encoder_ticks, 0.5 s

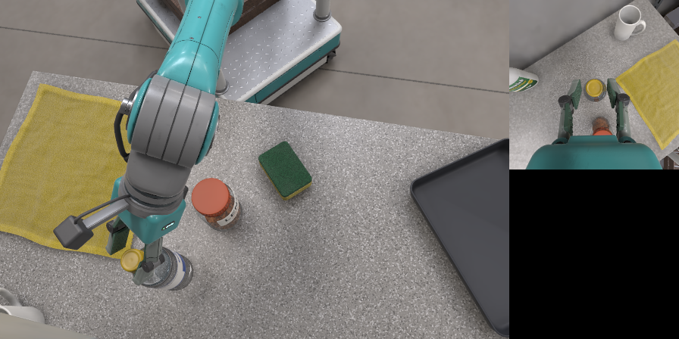R joints 39 75 40 -26 -84 37, 959 -663 1136, 10 -63 -77, -99 -16 0, 44. Camera 1139 -523 1664, -31 11 -94, 59 80 -11
2492,2904,2502,1758,1094,2472,44

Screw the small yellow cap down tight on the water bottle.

2532,2835,2651,1921,1100,2214,44
